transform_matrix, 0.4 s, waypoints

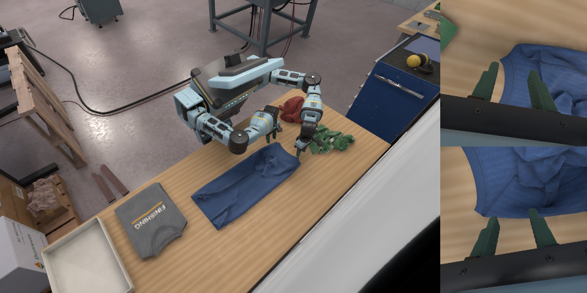R 376 106 103, 21 -1 -98, 0 -100 1, 44. L 557 174 92, 8 0 -100, 0 -100 0, 44. Base. Camera 881 -675 1207, -48 36 -80, 63 78 -3
right matrix: 0.977 0.003 0.211 0.376 0.004 -1.000 -0.005 0.106 0.211 0.006 -0.977 0.103; gripper: 0.044
left matrix: 0.996 0.005 0.084 0.557 0.005 -1.000 0.000 0.174 0.084 0.001 -0.996 0.092; gripper: 0.044
base: 0.000 0.000 0.000

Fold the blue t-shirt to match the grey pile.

right matrix: 0.966 -0.001 0.259 0.378 -0.001 -1.000 -0.002 0.165 0.259 0.002 -0.966 0.036
left matrix: 0.996 0.006 0.084 0.576 0.005 -1.000 0.001 0.150 0.084 -0.001 -0.996 0.032
